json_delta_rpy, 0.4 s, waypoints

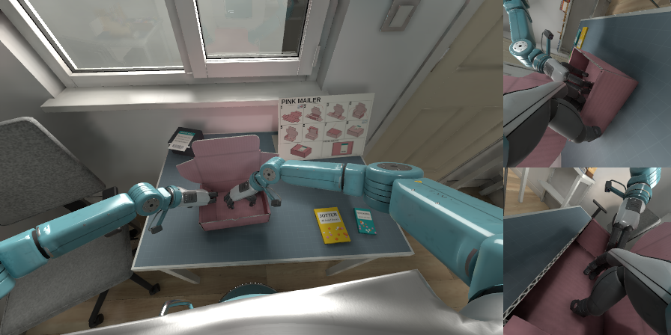R 441 -20 17, 1 0 -100, 9 100 0, 56, tips 15 12 124, 21 83 125, 4 83 125. L 465 115 49, 44 -4 -90, 1 100 -4, 36, tips 15 -23 125, 21 -75 125, 4 -72 125. Base. Camera 133 -11 655, 60 -9 -80, -15 -99 0

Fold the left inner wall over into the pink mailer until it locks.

{"right": {"position": {"x": -3.9, "y": -5.4, "z": -12.7}, "rotation": {"roll": -2.1, "pitch": 0.7, "yaw": 0.3}, "grip": 0.59, "thumb": {"thumb_x": 0.1, "thumb_y": -0.3, "thumb_z": 1.2}, "index": {"index_x": -0.7, "index_y": -0.5, "index_z": 0.4}, "middle": {"middle_x": 1.1, "middle_y": 0.4, "middle_z": 1.3}}, "left": {"position": {"x": 0.7, "y": -3.8, "z": -28.6}, "rotation": {"roll": 3.0, "pitch": 0.0, "yaw": 0.0}, "grip": 0.25, "thumb": {"thumb_x": 0.6, "thumb_y": -8.4, "thumb_z": -1.3}, "index": {"index_x": -0.1, "index_y": 5.2, "index_z": -0.6}, "middle": {"middle_x": 0.0, "middle_y": 2.0, "middle_z": -1.0}}}
